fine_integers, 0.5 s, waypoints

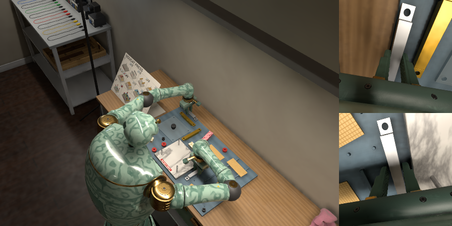R 420 -100 897, -1 0 -100, 1 100 0, 27. L 679 297 893, 12 0 -99, -99 0 -12, 20. Base. Camera -317 -775 2354, 43 55 -71, 80 -59 2
41992,-10043,89686,-168,-31350,50,2731,67853,29701,89302,-21628,21574,-1359,1952,0,0,0

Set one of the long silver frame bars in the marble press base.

42054,-10026,89151,-270,-31443,-97,1131,67907,29671,89117,-21619,21603,-1228,1126,23,-43,-3
